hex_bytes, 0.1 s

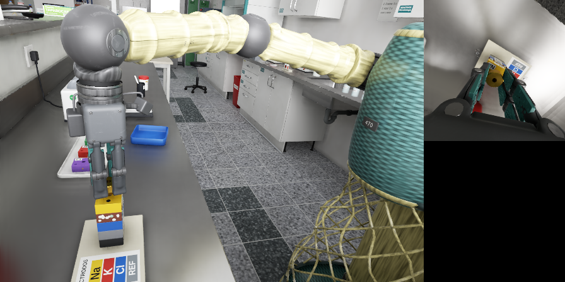R -157 269 384, 0 100 0, 47 0 -88, 30. Camera 413, 4 42 91, 100 -10 0

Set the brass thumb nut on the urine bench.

808801793800800836CA2
